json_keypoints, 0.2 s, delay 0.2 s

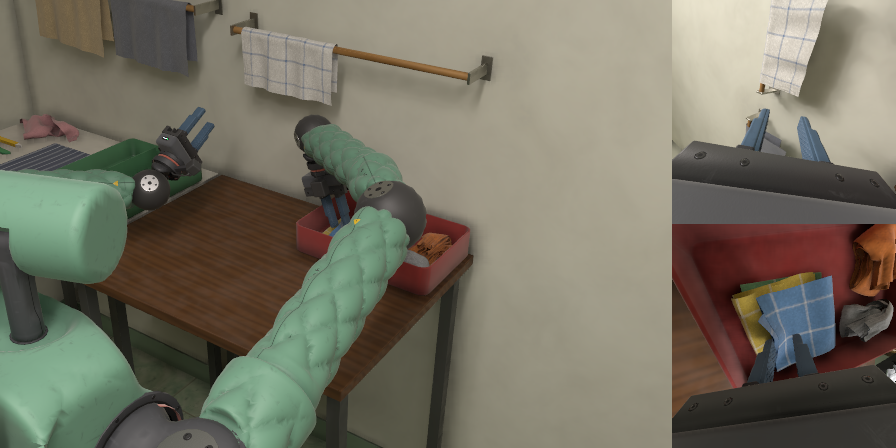R 933 133 62, 2 -34 -94, 3 -94 34, 25. L 839 444 265, 87 0 50, 50 0 -87, 40. Camera -357 -710 903, 73 48 -48, 56 -83 2
{"right": {"points": [931.6, 173.0, 175.1, 932.8, 154.1, 54.5, 934.2, 111.5, 69.7]}, "left": {"points": [734.9, 443.6, 205.1, 854.1, 443.6, 238.4, 824.2, 443.8, 290.8]}}

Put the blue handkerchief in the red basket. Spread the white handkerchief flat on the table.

{"right": {"points": [930.3, 185.4, 189.8, 930.5, 177.2, 68.0, 932.0, 133.4, 79.3]}, "left": {"points": [734.7, 443.9, 205.4, 853.9, 443.9, 238.4, 824.1, 444.1, 290.8]}}
